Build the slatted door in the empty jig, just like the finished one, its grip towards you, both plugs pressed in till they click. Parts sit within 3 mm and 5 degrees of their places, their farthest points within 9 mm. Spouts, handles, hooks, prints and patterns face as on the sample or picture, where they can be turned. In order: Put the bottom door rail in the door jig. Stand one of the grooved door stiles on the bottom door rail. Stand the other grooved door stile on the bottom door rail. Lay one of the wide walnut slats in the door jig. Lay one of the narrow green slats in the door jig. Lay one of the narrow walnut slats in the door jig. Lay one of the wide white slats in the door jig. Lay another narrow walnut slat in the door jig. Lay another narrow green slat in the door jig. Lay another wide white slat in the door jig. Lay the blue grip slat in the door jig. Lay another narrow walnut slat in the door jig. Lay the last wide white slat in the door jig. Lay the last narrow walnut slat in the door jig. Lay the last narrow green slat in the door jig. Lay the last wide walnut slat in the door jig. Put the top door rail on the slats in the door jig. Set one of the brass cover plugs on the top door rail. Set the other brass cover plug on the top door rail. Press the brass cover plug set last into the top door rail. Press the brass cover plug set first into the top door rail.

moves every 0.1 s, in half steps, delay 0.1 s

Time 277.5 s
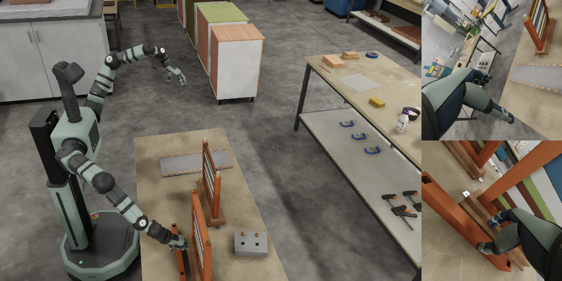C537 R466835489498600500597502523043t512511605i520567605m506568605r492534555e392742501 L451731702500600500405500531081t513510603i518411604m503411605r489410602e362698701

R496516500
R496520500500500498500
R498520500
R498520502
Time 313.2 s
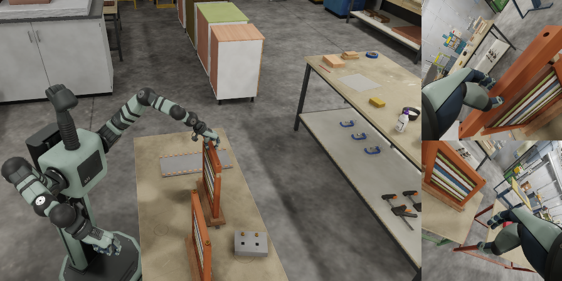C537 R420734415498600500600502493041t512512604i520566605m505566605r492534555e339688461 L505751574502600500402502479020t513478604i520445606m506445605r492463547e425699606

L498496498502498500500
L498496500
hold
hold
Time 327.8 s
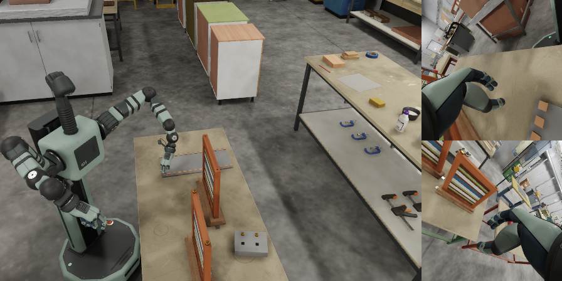C537 R400734442498600500599502488041t512512604i520566605m505566605r492534555e322688494 L439825614500600500530500595028t513481604i520440605m505440605r492467556e413736680

B456543487
B455544487
B452546486
B450548486
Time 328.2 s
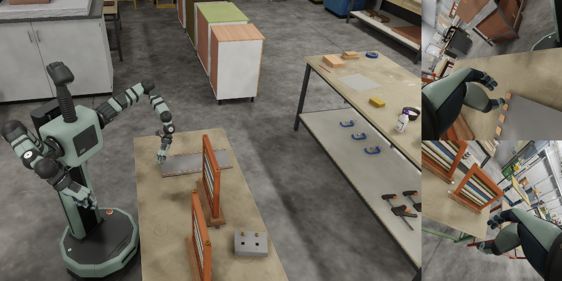C537 R386733466498600500599502484041t512512604i520566605m505566605r492534555e310688519 L431825635500600500534500594028t513481604i520440605m505440605r492467556e408736702

B449550485
B449550485
B449550485
B449550485
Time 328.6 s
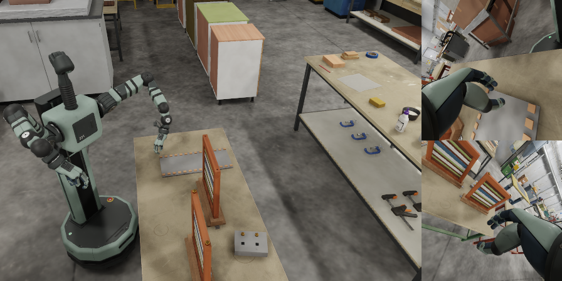C537 R373733489498600500598502480041t512512604i520566605m505566605r492534555e297688550 L425825657500600500538500593028t513481604i520440605m505440605r492467556e404736728

B449550485
B449549485
B449549485
B450549486
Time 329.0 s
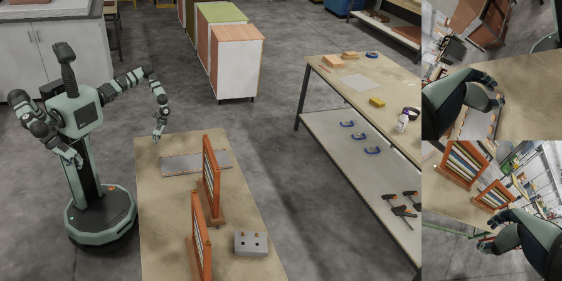C537 R357734521498600500597502475041t512512604i520566605m505566605r492534555e286688581 L418825686500600500542500591028t513481604i520440605m505440605r492467556e401736754

B451548486
B452546486
B455544486
B458541488
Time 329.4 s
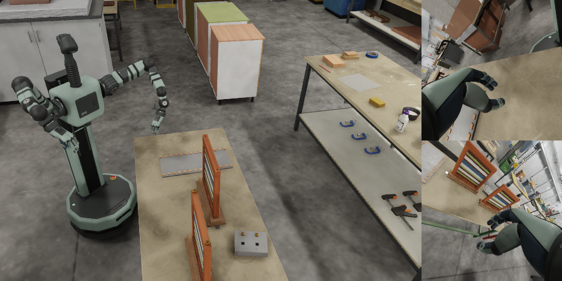C537 R346733546498600500596502471041t512512604i520566605m505566605r492534555e277688612 L413825708500600500546500589028t513481604i520440605m505440605r492467556e399736779

B460539489
B461537489
B465533489
B468531491
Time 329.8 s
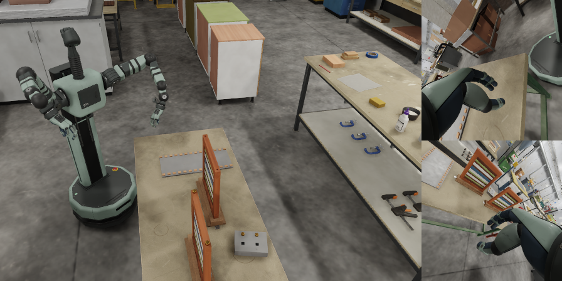C537 R336734572498600500595502467041t512512604i520566605m505566605r492534555e270688638 L410825731500600500550500587028t513481604i520440605m505440605r492467556e398736800

L496498499 B472528492
B475524493
B479520494
B483516495
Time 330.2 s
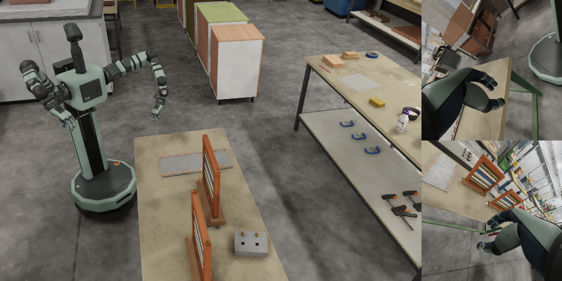C537 R330733588498600500594502465041t512512604i520566605m505566605r492534555e266688656 L408825745500600500552500586028t513481604i520440605m505440605r492467556e398736816

B487513496
B490509497
B494505498
hold
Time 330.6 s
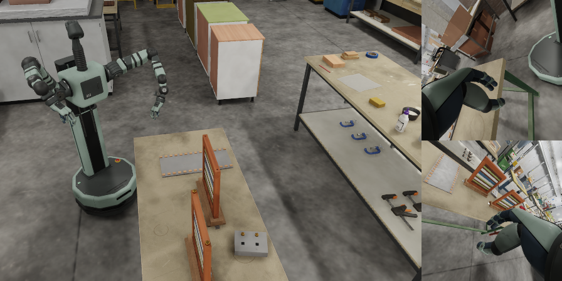C537 R327733597498600500593502464041t512512604i520566605m505566605r492534555e264688665 L407825753500600500553500585028t513481604i520440605m505440605r492467556e398736823

hold
hold
hold
hold
